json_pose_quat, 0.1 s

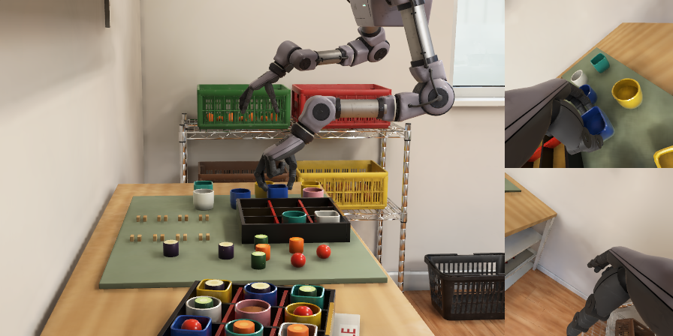R 340 -380 190, 0 0 -100, 100 0 0, 96, tips 15 -12 123, 26 105 124, 5 106 125, -16 106 122, -40 102 103. L 348 284 73, 0 0 -100, -100 -1 0, 47, tips 15 -14 124, 23 -77 126, 5 -77 125, -11 -40 61, -27 -38 56. Base. Camera 535 2062 478, -7 -98 -20, -100 7 0
{"right": {"position": [0.340, -0.380, 0.190], "rotation": [0.000, 0.707, 0.707, 0.000], "gripper": 0.096, "thumb": [0.015, -0.012, 0.123], "index": [0.026, 0.105, 0.124], "middle": [0.005, 0.106, 0.125], "ring": [-0.016, 0.106, 0.122], "little": [-0.040, 0.102, 0.103]}, "left": {"position": [0.348, 0.284, 0.073], "rotation": [0.001, -0.710, 0.705, 0.001], "gripper": 0.047, "thumb": [0.015, -0.014, 0.124], "index": [0.023, -0.077, 0.126], "middle": [0.005, -0.077, 0.125], "ring": [-0.011, -0.040, 0.061], "little": [-0.027, -0.038, 0.056]}, "base": [0.000, 0.000, 0.000]}

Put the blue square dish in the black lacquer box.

{"left": {"position": [0.353, 0.302, 0.111], "gripper": 0.033, "thumb": [0.016, -0.026, 0.123], "index": [0.023, -0.071, 0.125], "middle": [0.005, -0.071, 0.124], "ring": [-0.011, -0.040, 0.059], "little": [-0.027, -0.038, 0.055]}}
